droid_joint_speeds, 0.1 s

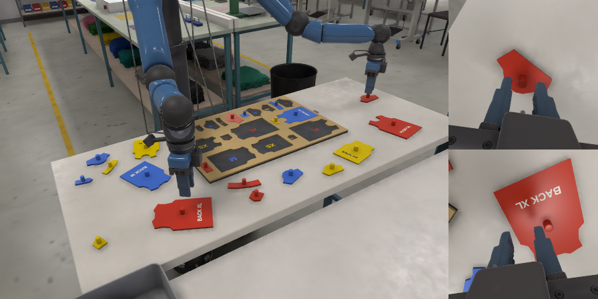R joints 30 25 79 0 -104 -65, 517 -469 63, 0 0 -100, 58 -82 0, 30. L joints 28 40 51 0 -91 -14, 592 485 47, 0 0 -100, 24 -97 0, 30. Torso joints 746. Base. Camera 1100 -909 630, -60 60 -53, 73 68 -4

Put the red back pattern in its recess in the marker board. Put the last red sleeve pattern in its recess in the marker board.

[0.11, 0.23, -0.56, -0.01, 0.34, 0.01, 0.68, 0.00, 0.00, 0.00, 0.00, 0.00, 0.00, 0.68, 0.000, 0.000, 0.000, 0.00]
